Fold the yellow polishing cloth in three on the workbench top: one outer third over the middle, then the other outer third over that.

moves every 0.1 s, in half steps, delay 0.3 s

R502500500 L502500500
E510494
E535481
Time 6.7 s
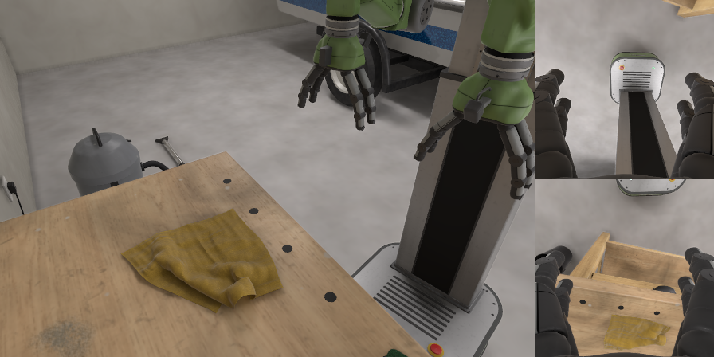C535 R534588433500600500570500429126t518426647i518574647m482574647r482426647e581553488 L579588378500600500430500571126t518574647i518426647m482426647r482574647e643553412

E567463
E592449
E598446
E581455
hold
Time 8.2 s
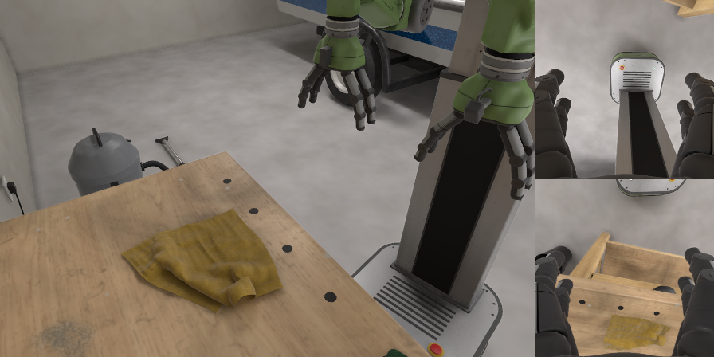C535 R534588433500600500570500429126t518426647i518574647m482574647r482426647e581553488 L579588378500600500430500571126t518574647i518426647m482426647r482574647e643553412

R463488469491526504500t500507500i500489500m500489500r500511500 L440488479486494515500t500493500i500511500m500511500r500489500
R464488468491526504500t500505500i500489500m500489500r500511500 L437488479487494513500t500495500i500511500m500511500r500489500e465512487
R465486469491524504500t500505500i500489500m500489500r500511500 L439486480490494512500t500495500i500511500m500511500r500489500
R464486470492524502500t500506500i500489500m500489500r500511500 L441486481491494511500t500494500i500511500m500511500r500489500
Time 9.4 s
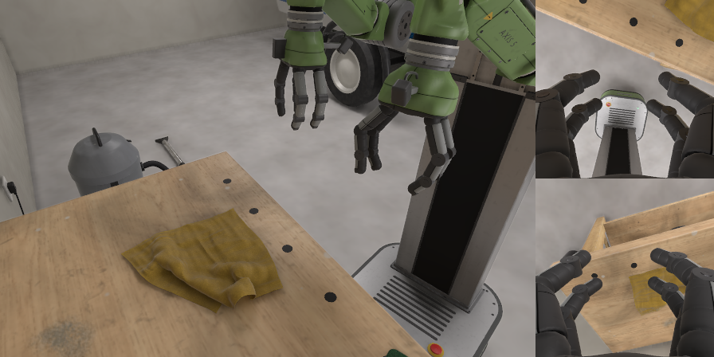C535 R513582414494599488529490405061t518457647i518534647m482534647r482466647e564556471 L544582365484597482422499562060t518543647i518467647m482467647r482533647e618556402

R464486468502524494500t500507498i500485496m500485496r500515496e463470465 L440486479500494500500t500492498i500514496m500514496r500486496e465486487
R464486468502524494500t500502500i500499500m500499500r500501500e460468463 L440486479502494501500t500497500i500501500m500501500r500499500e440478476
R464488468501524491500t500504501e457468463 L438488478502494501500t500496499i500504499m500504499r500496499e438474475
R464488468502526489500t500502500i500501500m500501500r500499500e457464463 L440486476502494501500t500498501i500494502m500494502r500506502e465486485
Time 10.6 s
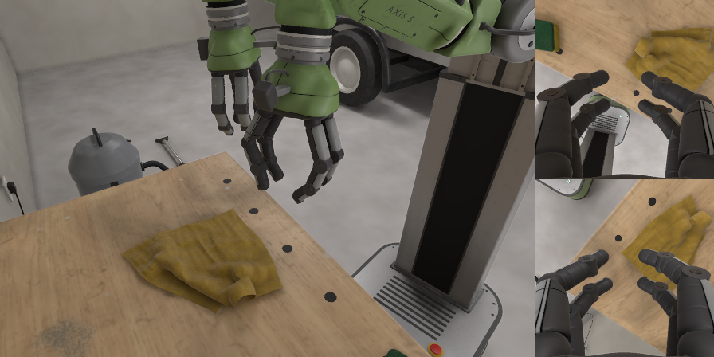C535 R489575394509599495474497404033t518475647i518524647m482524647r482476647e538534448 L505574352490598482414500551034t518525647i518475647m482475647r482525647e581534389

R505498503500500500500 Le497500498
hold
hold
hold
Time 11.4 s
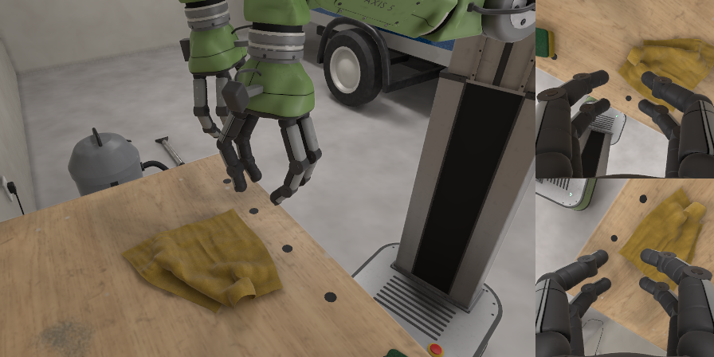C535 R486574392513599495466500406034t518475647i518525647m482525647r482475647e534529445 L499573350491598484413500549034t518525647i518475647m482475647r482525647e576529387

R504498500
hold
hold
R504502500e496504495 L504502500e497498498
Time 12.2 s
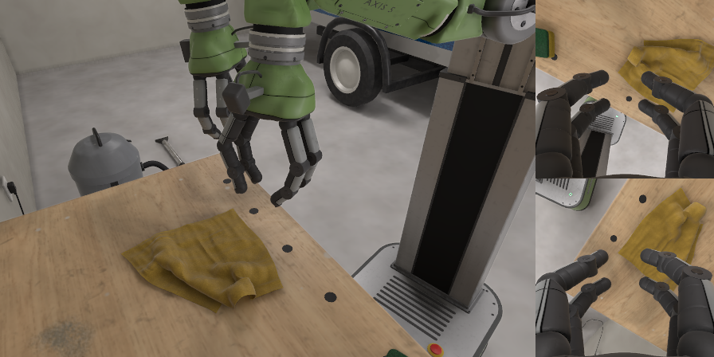C535 R486574391513599495466500406034t518475647i518525647m482525647r482475647e534530445 L499574350491598484413500549034t518525647i518475647m482475647r482525647e576529387

R502540501e497540498 L504538500e498534499
R504534500e497536498 L503534499e497534498
R504534500e497536498 L504536500e497534498
R504534500e497536498 L504534500e497534498
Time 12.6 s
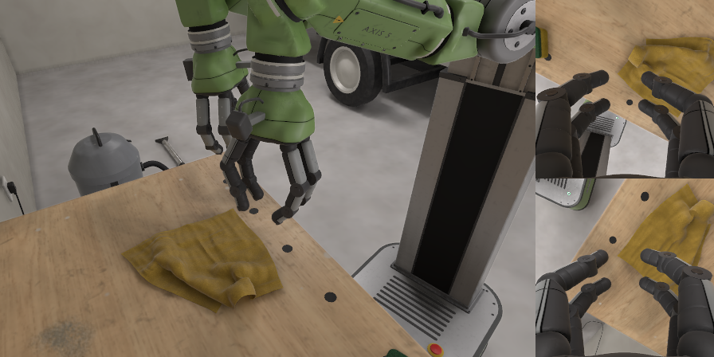C535 R486582392513599495466500406034t518475647i518525647m482525647r482475647e534536445 L499582350491598484413500549034t518525647i518475647m482475647r482525647e577535387

R503534502e497536498 L504534500e497534498
R503532502e497536498 L504534500e497534498
R502534501e497536498 L504534500e497532498
R503534499e498536496 L503532502e497532498
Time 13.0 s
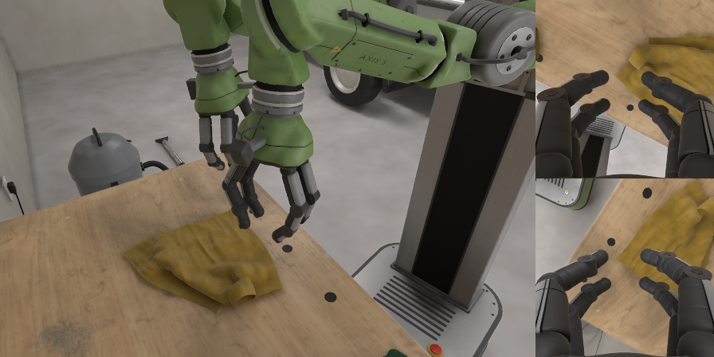C535 R486590391513599495466500406034t518475647i518525647m482525647r482475647e534544445 L499590350491598484413500549034t518525647i518475647m482475647r482525647e577543387

R504532500e498536496 L503532502e497532498
R504532500e497536498 L504534500e497532498
R503532502e497534498 L504532500e497530498
R502532501e497532498 L504530500e497530498
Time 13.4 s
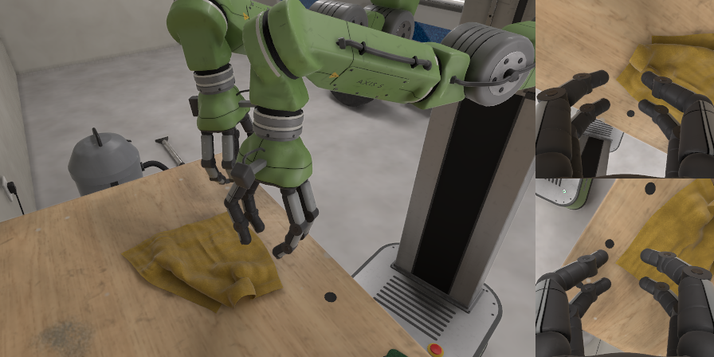C535 R486597391513599495466500406034t518475647i518525647m482525647r482475647e534552445 L499597350491598484413500549034t518525647i518475647m482475647r482525647e577550387

R502530501e497530498 L503528499e497530498
R503530499e498532496 L503530499e497530498
R504526500e498530496 L504528500e497530498
R504516500e496524495 L504518500e496522500
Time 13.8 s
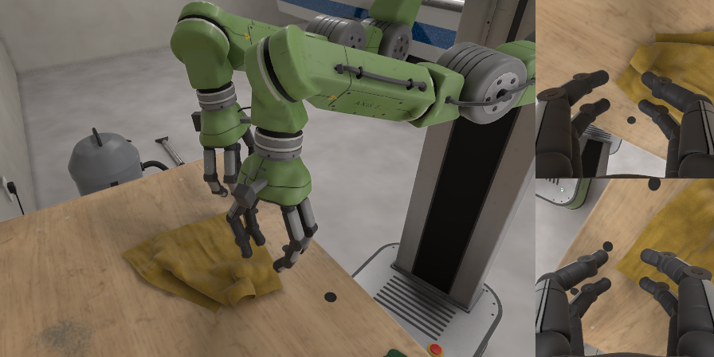C535 R486604392513599495466500406034t518475647i518525647m482525647r482475647e534559445 L499604350490598484413500549034t518525647i518475647m482475647r482525647e577557387

Re497510498
Re496502495 Le496498500
Re498500496 Le496498500
hold
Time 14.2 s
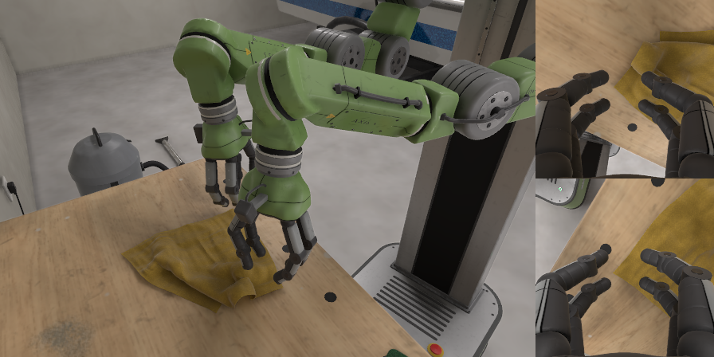C535 R486609391513599495466500406034t518475647i518525647m482525647r482475647e534564445 L499609350490598483413500549034t518525647i518475647m482475647r482525647e576564387

hold
R500502500 L509504513509506494500
R497508498 L514510523517510487500
R497514498 L515516529523514486500
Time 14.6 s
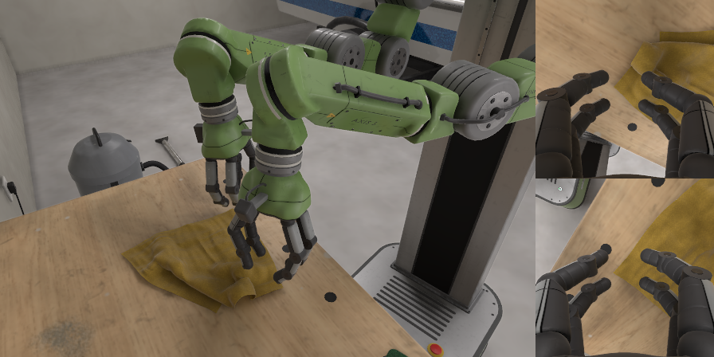C535 R486609392513599495466500406034t518475647i518525647m482525647r482475647e534565445 L499608350490598483413500549034t518525647i518475647m482475647r482525647e576564387

R497518498 L513520527523514486500
R498524499 L512526519518510490500
R500528500 L509528513511506493500
R502530501 L507530507
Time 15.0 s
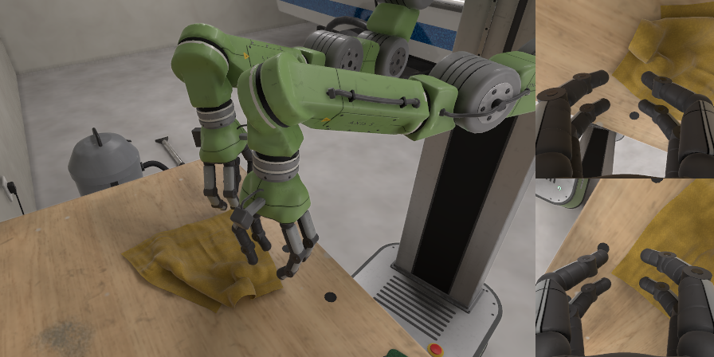C535 R485611391513599495466500406034t518475647i518525647m482525647r482475647e533566444 L501611354498600496417500556034t518525647i518475647m482475647r482525647e575560386

R502526501 L507526504
R502522501 L505522503
R503516502 L504518500
R503510502 L504510500
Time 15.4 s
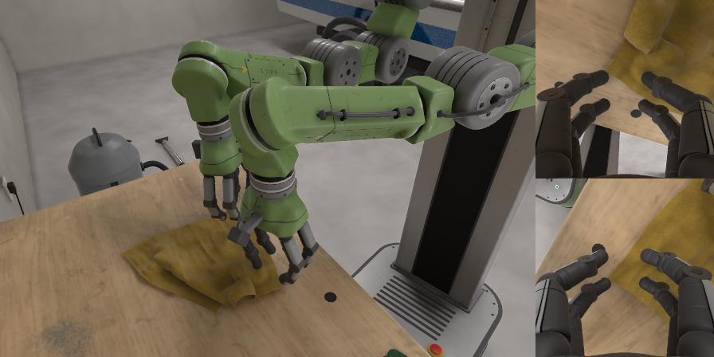C535 R484617391513599496466500406034t518475647i518525647m482525647r482475647e533570444 L502617357502600503419500559034t518525647i518475647m482475647r482525647e573558384

hold
hold
hold
hold
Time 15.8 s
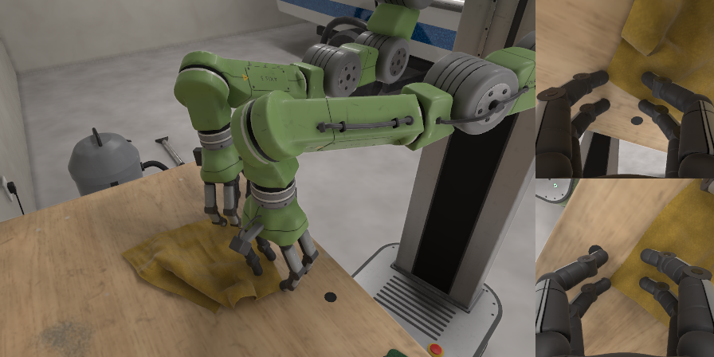C535 R484620391513599495466500406034t518475647i518525647m482525647r482475647e533572444 L502621357502600503419500559034t518525647i518475647m482475647r482525647e573560384

hold
R504496500 L505496503
hold
hold
R503498502
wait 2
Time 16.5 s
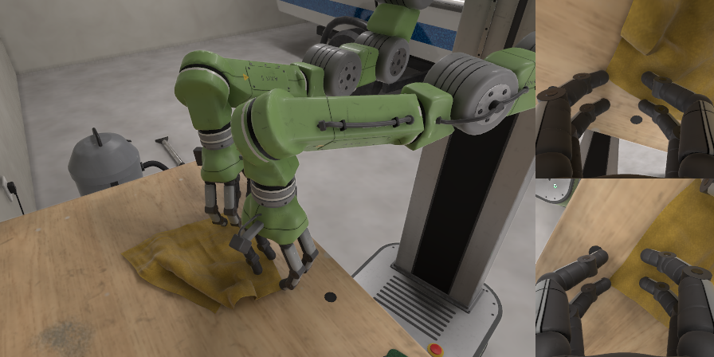C535 R484620391513599495466500406034t518475647i518525647m482525647r482475647e533572445 L502620357502600503419500559034t518525647i518475647m482475647r482525647e573560384

R503500502 L506500502
R503502502 L506502502
R503504499 L504504500
R503504499 L504502500
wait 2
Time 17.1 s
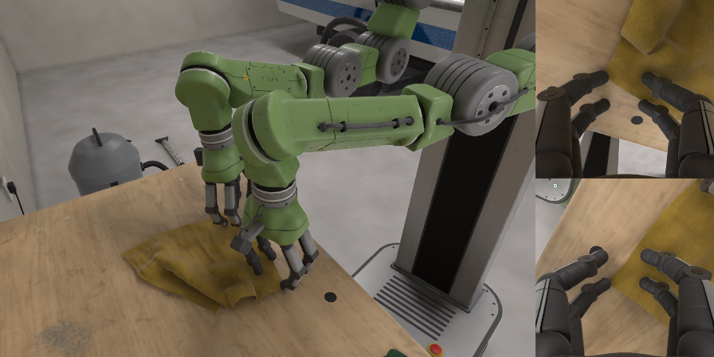C535 R484620391513599495466500406034t518475647i518525647m482525647r482475647e533573445 L503621357502600503419500559034t518525647i518475647m482475647r482525647e573560384

Rm500501500 L504500500
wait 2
Rr500499500 L504502500i500499500
R502504501 L504504500
R502506501m500501500
Rr500499500 L504506500t500501500
R502506501
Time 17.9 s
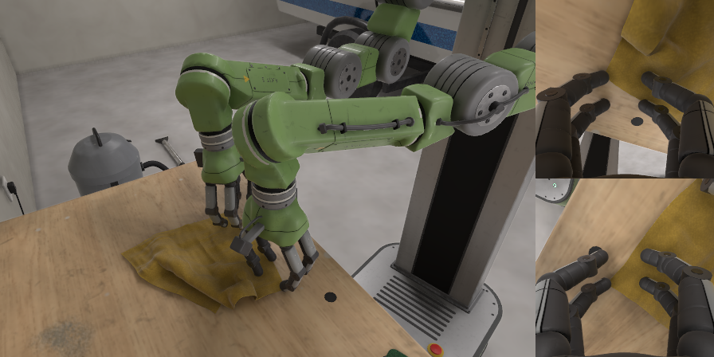C535 R484621391513599495466500406034t518475647i518525647m482525647r482475647e533573445 L502621357502600502419500559034t518525647i518475646m482475647r482525647e573560384

Li500499501
L504506500
hold
Rt500503500i500497500m500499501r500501501 Lt500498500i500501501m500503500r500497500
R501504498t500505500i500494500m500496501r500504501 L503504502t500495500i500504501m500505500r500495500
R500502496t500505500 L501502503m500505500
R500502496t500505500i500494500m500495500r500505500 L498502506t500495500i500505500m500505500r500495500
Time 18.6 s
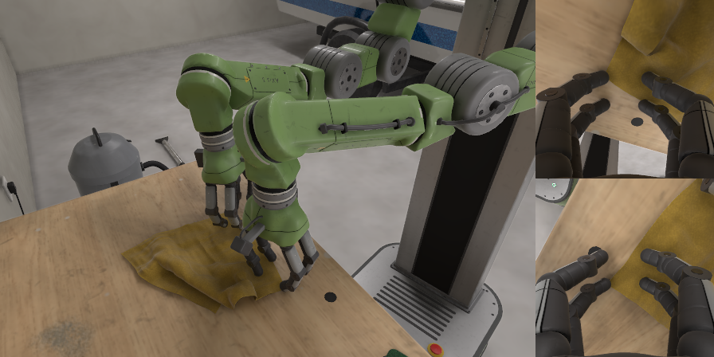C535 R484621391513599495466500406034t518475647i518525647m482525646r482475646e533573445 L503621357502600502419500559034t518525647i518475646m482475647r482525647e573560384

R500504496t500505500i500494500m500494500r500506500 L498504506t500495500i500505500m500505500r500495500
R500504496t500505500i500494500m500495500r500506500 L498502506t500495500i500505500m500505500r500495500
R502504494t500505500i500494500m500495500r500506500 L498502506t500495500i500505500m500505500r500495500
R502504494t500505500i500494500m500495500r500506500 L498502506t500495500i500505500m500505500r500495500
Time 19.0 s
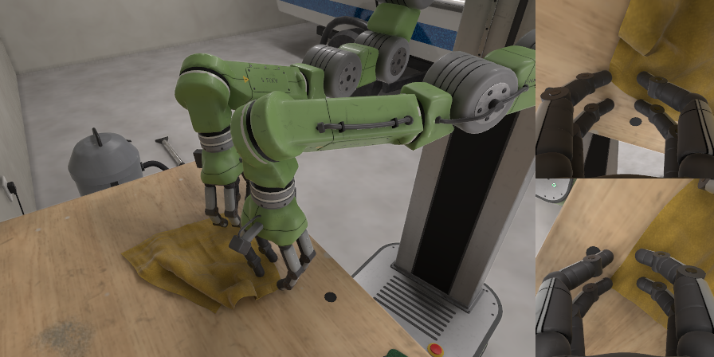C535 R484621390513599495466500406021t518482647i518518647m482521647r482477647e533573444 L502621357502600502419500559025t518519646i518479647m482481647r482519647e573560384

R500504496t500505500i500494500m500495500r500506500 L500502504t500495500i500505500m500505500r500495500
R500502496t500505500i500494500m500495500r500506500 L500502504t500495500i500505500m500505500r500495500
R502504494t500505500i500494500m500495500r500506500 L500502504t500495500i500505500m500505500r500495500
R500504493t500505500i500494500m500495500r500506500 L500502504t500495500i500505500m500505500r500495500
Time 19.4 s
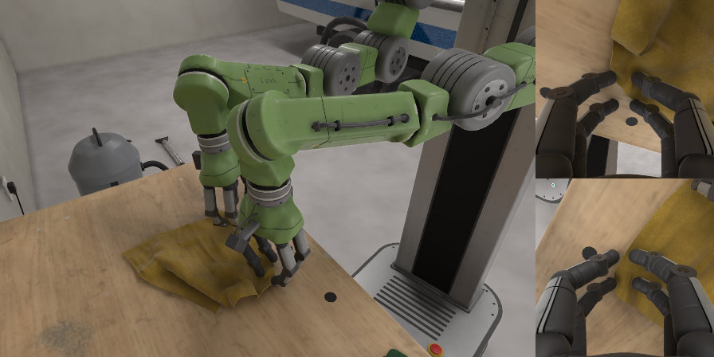C535 R484621389513599495466500406007t518488647i518511647m482515647r482482647e532572443 L501621358502600502419500559013t518513647i518484646m482486647r482513647e572559385

R500502496t500505500i500494499m500495500r500506500 L500502504t500495500i500504500m500506500r500495500
R500502496t500506500i500494499m500495500r500506500 L500502504t500495500i500505500m500506500r500495500
R500504496t500507499m500495500r500506500 Lt500495500i500505500m500506500r500494500
Rm500495500r500506500 L503504502t500494500m500507499r500493499
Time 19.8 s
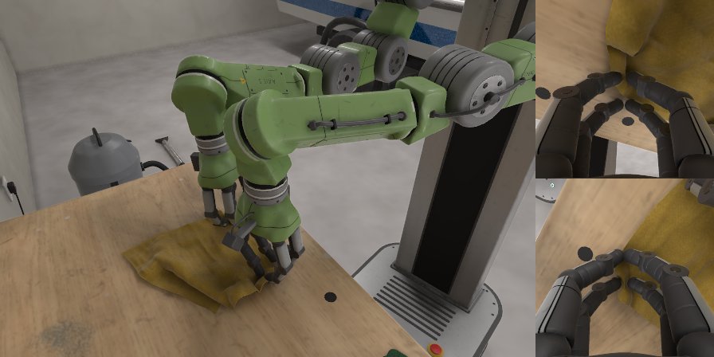C535 R483621388513599495466500406000t518493647i518506648m482510647r482488647e532572442 L500621359502600502419500559002t518508647i518490646m482492647r482508647e571557385

R503504499m500494499r500507499 Lt500492496i500511495m500513494r500488494
Rm500493499r500508499 Lt500479488i500529484m500530482r500471482
Rt500510495i500485493m500488494r500512494 Lt500469479i500542470m500543467r500458468
Rt500522488i500469481m500472483r500529483 Lt500467477i500545467m500545464r500456465
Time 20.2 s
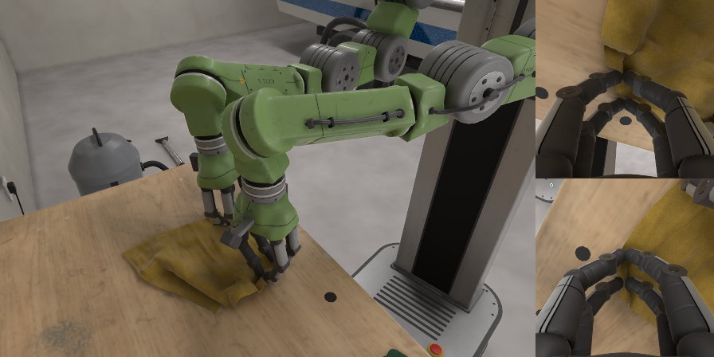C535 R483620387513599495466500406000t518495648i518507649m482507648r482491648e531572442 L499621360502600502419500559000t518505648i518490647m482495648r482506648e570556385

R503506499t500531479i500456467m500460469r500542469
R503502499t500533477i500453463m500457466r500544466 L506500502t500468478
R503496499 L504496500
R503490499 L504488500t501472481i500542469
R503482499 L506482502t501472480
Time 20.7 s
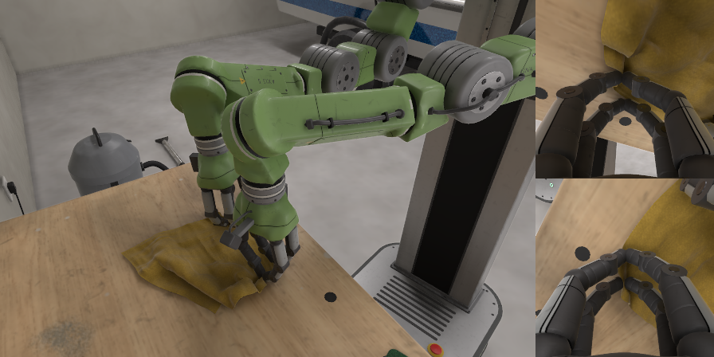C535 R483621387513599495466500406000t518497647i518507648m482506647r482492647e531572441 L499621359502600502419500559000t518501646i518493646m482496648r482505647e570556385

R503478502 L508478503
R505478503 L508478503
R503482502 L506480502
R503488499 L504488500
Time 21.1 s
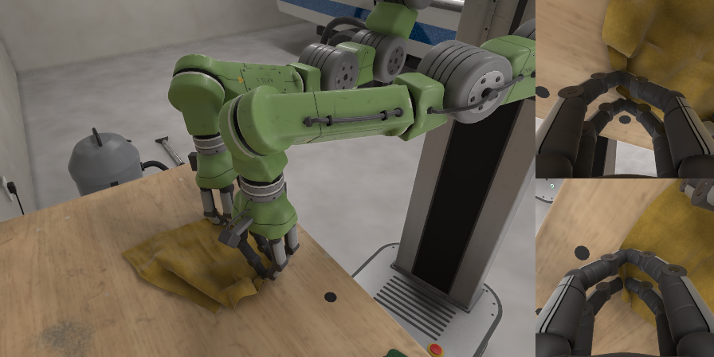C535 R483619387513599495466500406000t518498647i518507648m482506647r482492647e531571441 L499620359502600503419500559000t518501646i518492647m482496648r482505647e570556385

R503492499 L504492500
hold
Lt501498499i500509497m500507496r500492496
Lt501500499i500507497m500506496r500494497
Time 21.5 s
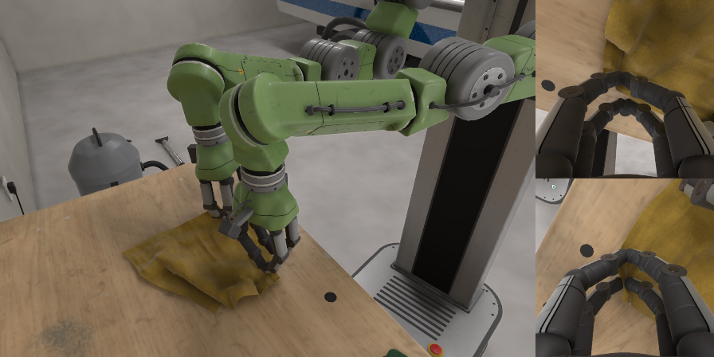C535 R483616387513599495466500406000t518498647i518507648m482506647r482492647e531569441 L499616360502600503419500559000t518501646i518492647m482496648r482505647e570554385

Li500507497m500506496
Lt500494496i500512494m500512493r500488493
hold
Lt500498498i500505498m500505497r500495497
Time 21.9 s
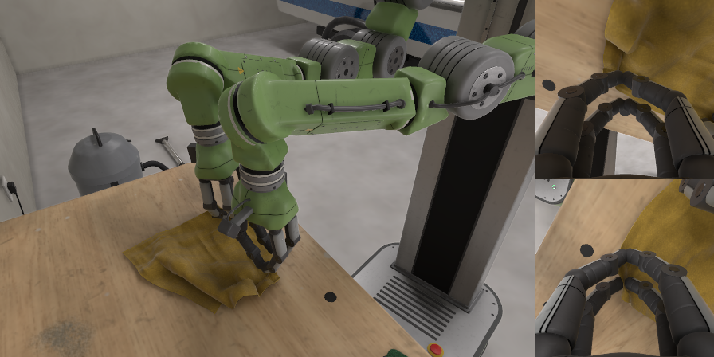C535 R483616387513599495466500406000t518498647i518507648m482506647r482492647e531568441 L499616360502600503419500559000t518504647i518492647m482494648r482506647e570554385

Li500504498r500496498
Lt500498499
Lt500498499r500496498
Li500504498m500505498
hold
hold
Lm500504498r500496498
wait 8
Lr500497498
Lt500498499m500504498
Li500503498
hold
hold
hold
Li500504499
hold
hold
Lm500503498
hold
hold
hold
hold
hold
hold
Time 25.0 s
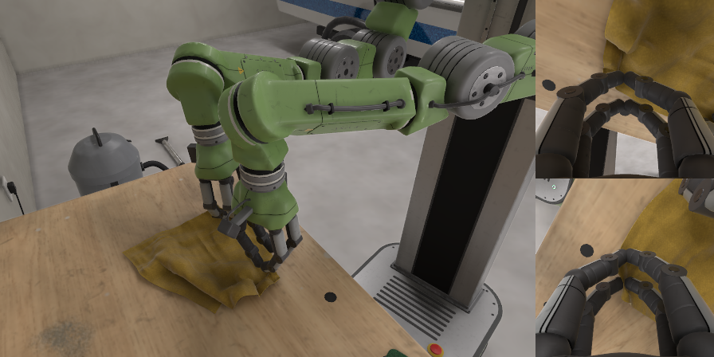C535 R483616387513599495466500406000t518498647i518507648m482506647r482492647e531569441 L499616360502600503419500559000t518505646i518492646m482493646r482506646e570554385

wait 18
L512498503503506499500t500501499i500501499m500500499r500500499
L518498505504510498500t500511501i500491501m500489501r500511501
L523500505505514496500t500521501i500481501m500479501r500521501
L522500507505514496500t500521501i500480501m500479501r500522501
L516504505t500513500r500514500
L511508502501504498500t500504500m500494500r500506500
L508512503500502500500i500498499m500499500r500501500
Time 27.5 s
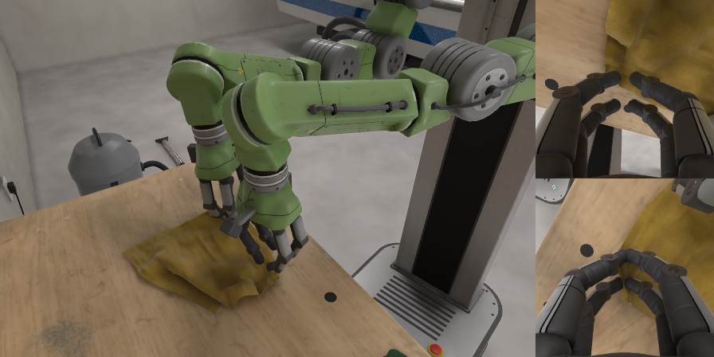C535 R483616387513599495466500406000t518498647i518507648m482506647r482492647e531568441 L501616360504600505424500565024t518521647i518481647m482480647r482520646e572555385

L506512502t500499500
L506514502i500501500m500501500r500499500
L504512500
L504512500m500501500
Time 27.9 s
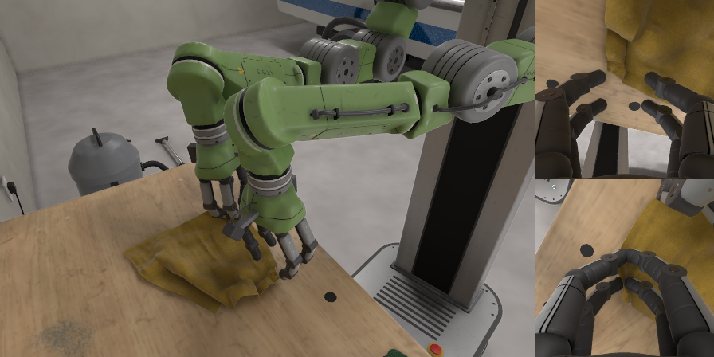C535 R483616387513599495466500406000t518498647i518507648m482506647r482492647e531568441 L503618361505600506426500567041t518529647i518472647m482471647r482529646e572556385

L504510500
Lt500499500i500501500m500501500r500499500
L505504503t500497499i500505499m500504499r500496499
Lt500493498i500510498m500509498r500491498
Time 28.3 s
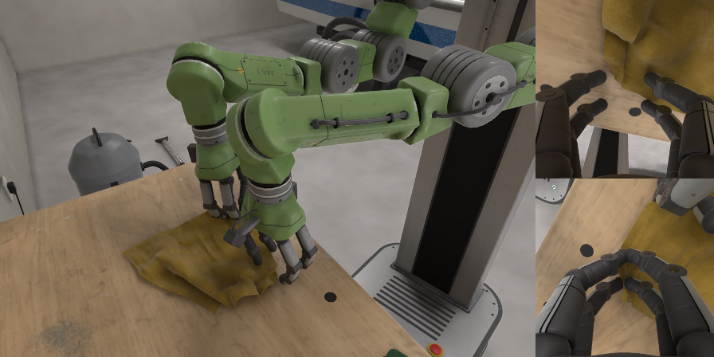C535 R483616387513599495466500406000t518498647i518507648m482506647r482492647e531569441 L503621361505600506426500567040t518528647i518472647m482472647r482528646e572557385

Li500511498m500509498r500491498
R502498501 Li500507499m500506499r500495499
Lt500498500i500502500m500502500r500499500
Lt500499501i500499501m500499501r500501501
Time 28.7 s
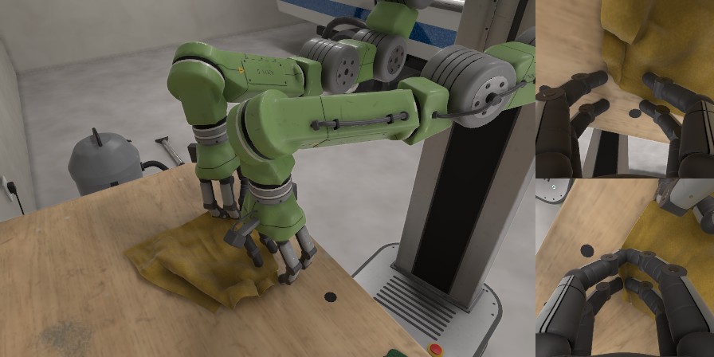C535 R483616387513599495466500406000t518498647i518507648m482506647r482492647e531569441 L503621361505600505426500567033t518525646i518476646m482476646r482524645e572558385

Lt500500501i500498501m500498501r500502501
Lt500497500i500502500m500502500r500498500
L506502502t500487496i500517494m500517494r500483494
L502502504t500476490i500531484m500531484r500469485
Lt500472486i500536478m500536478r500464479
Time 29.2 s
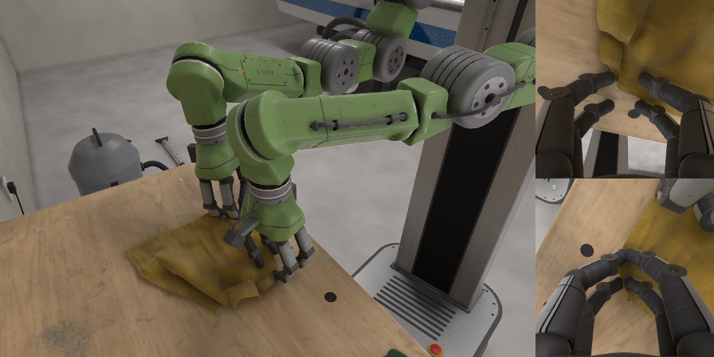C535 R483616387513599495466500406000t518498647i518507648m482506647r482492647e531568441 L502621361505600506426500567024t518522646i518481645m482480646r482521645e572558385

L502498504t500475487i500525484m500527484r500473484
L502500504i500524485m500526485r500474485
L502498504i500525485
L502498504t501476487i500526484m500527483r500473483
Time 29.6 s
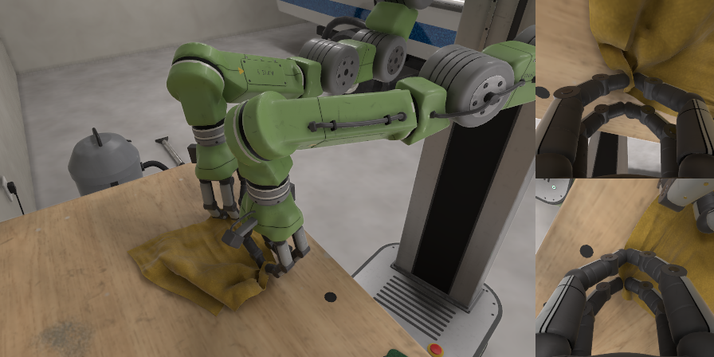C535 R483616387513599495467500406000t518498647i518507648m482506647r482492647e531569441 L502622361505600506426500567000t518513643i518497639m482495640r482505640e571557385

L501500506t501475487
L501500506i500527483m500528482r500472482
L501500506t500475486
L501500506t500474485i500528482
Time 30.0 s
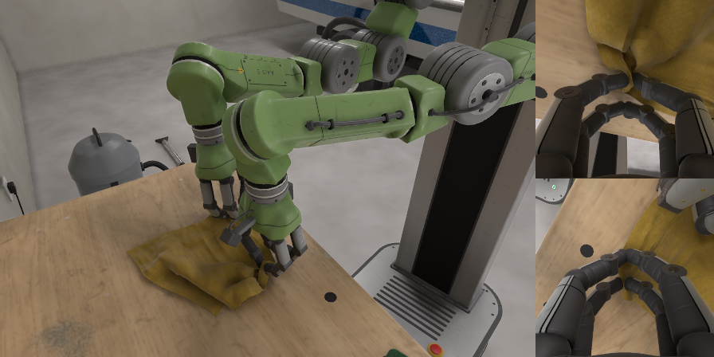C535 R483616387513599495467500406000t518498647i518507648m482506647r482492647e531569441 L501622362505600506426500567000t518512644i518497640m482495641r482505641e571556386

L500500507m500529481r500471481
L500500507
L502500508i500529482
L503500507
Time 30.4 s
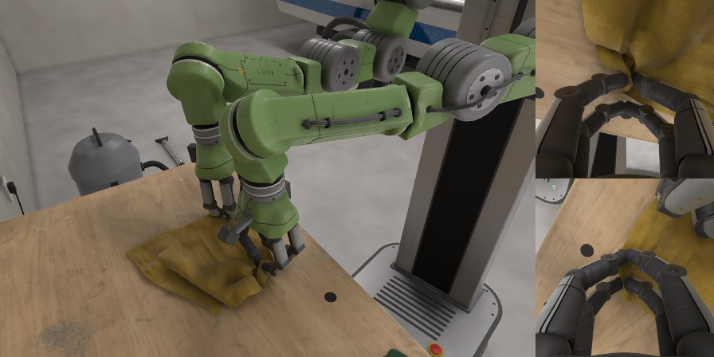C535 R483616387513599495466500406000t518498647i518507648m482506647r482492647e531568441 L500622363505600506426500567000t518511644i518496640m482495641r482505641e570555386

hold
L504500505
L505500503
hold
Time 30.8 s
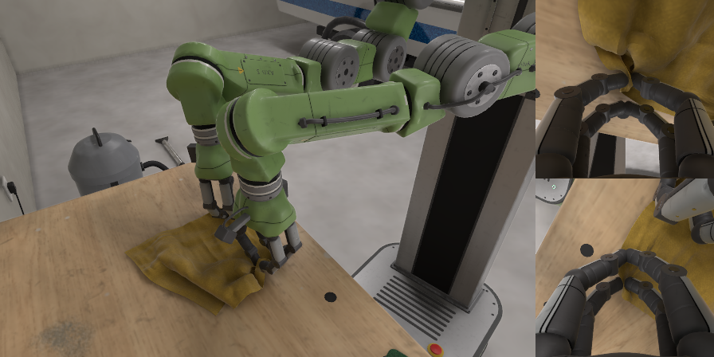C535 R483616387513599495466500406000t518498647i518507648m482506647r482492647e531568441 L499622364505600506426500567000t518511644i518496640m482496642r482505642e569554386

hold
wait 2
L508496503
L508492503
L506486502
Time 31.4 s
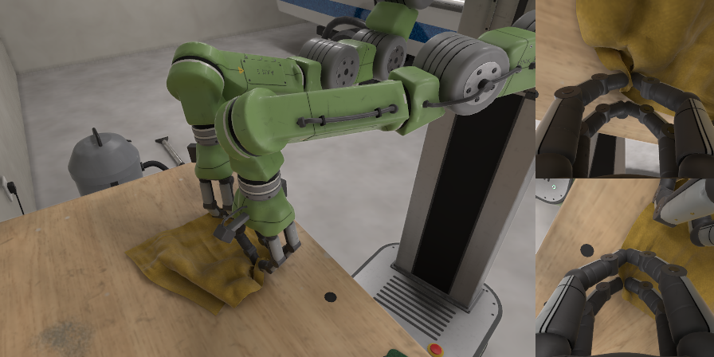C535 R483616387513599495466500406000t518498647i518507648m482506647r482492647e531568441 L499622364505600506426500567000t518511644i518496641m482496642r482505642e569553386

L504480500
L506478502
L508478503
L508482503
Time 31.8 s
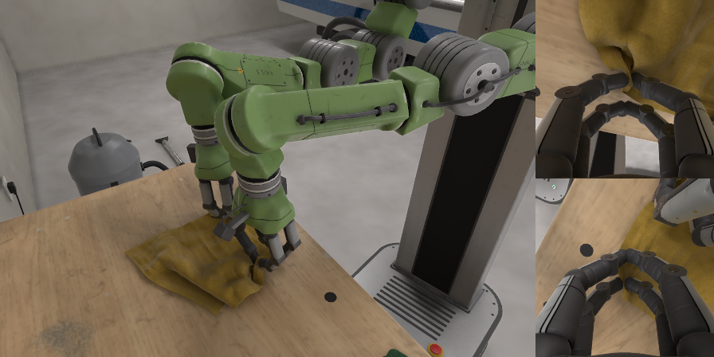C535 R483616387513599495466500406000t518498647i518507648m482506647r482492647e531568441 L499620364505600506426500567000t518511645i518496641m482496642r482505642e569553386

L506486502
hold
hold
hold
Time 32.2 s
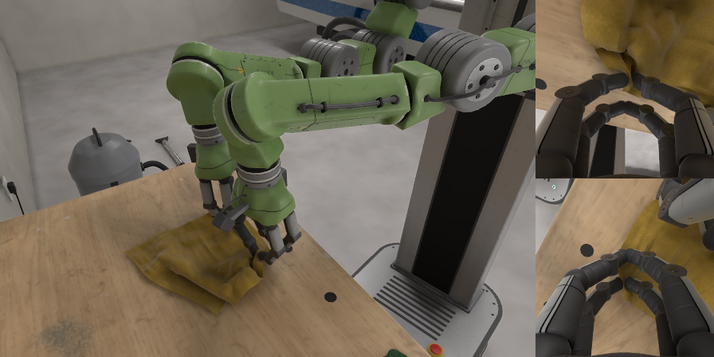C535 R483616387513599495466500406000t518498647i518507648m482506647r482492647e531568441 L499616364505600506426500567000t518511645i518496641m482496642r482505642e569552386

hold
hold
hold
L509498501
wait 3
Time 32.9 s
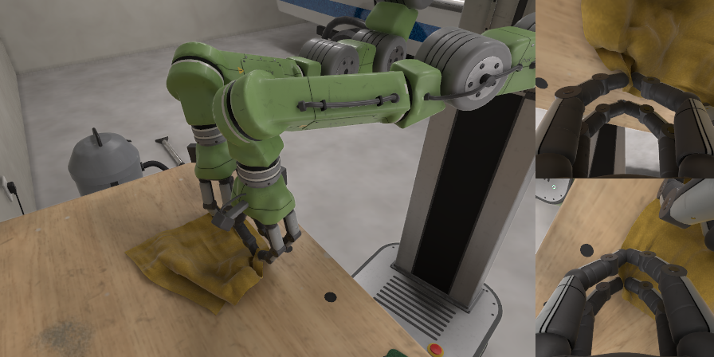C535 R483616387513599495466500406000t518498647i518507648m482506647r482492647e531568441 L499616364505600506426500567000t518511645i518496641m482496642r482505642e569551386

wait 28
R498480499499502502500 L503480499501494503500
R495460497499506502500 L497460498500486507500
R493446493498510503500 L492446495501480510500
R493442493498512503500 L493442493500476512500
R489438491496514502500 L489438491499472513500
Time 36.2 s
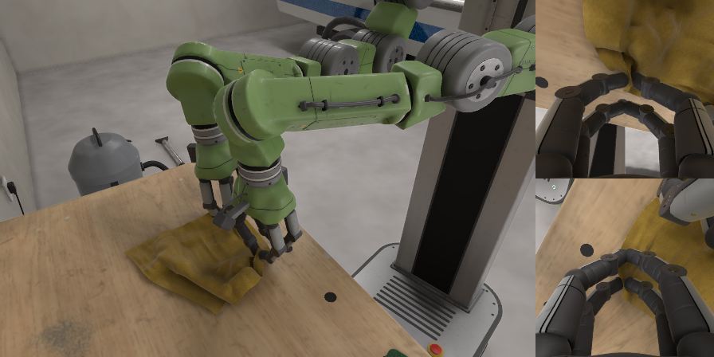C535 R483615387513599495466500406000t518498647i518506648m482506647r482492647e531568441 L499615364505600506425500566000t518511645i518496641m482496642r482505642e569552386

R485436490496516502500e485454490 L486436491500470514500e502498497
R481434488495518504500e490470494 L483434489501466517500e504492493
R480430487495520504500 L480432487502460520500
R479432484495522504500 L478434486500454522500
